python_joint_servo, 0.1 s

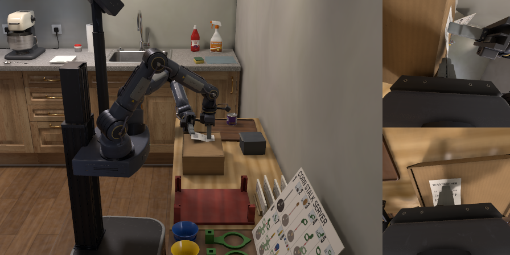R joints -40 46 -20 88 -5 56 23, 481 -15 106, 0 0 -100, 8 -100 0, 0. L joints 52 64 51 126 62 20 -65, 398 5 111, 24 -96 -14, 15 -10 98, 0. Torso joints 476. Base. Camera 527 -1899 938, -6 92 -39, 100 7 0
right.servo_j([-0.698, 0.803, -0.354, 1.531, -0.080, 0.985, 0.397])
right.gripper.move(0.000)
left.servo_j([0.913, 1.116, 0.894, 2.196, 1.087, 0.352, -1.138])
left.gripper.move(0.000)
torso.move(0.476)
base.move(0.000, 0.000, 0.000)

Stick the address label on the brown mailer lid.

right.servo_j([-0.696, 0.807, -0.354, 1.532, -0.079, 0.982, 0.397])
left.servo_j([0.913, 1.112, 0.898, 2.198, 1.089, 0.352, -1.136])
left.gripper.move(0.013)
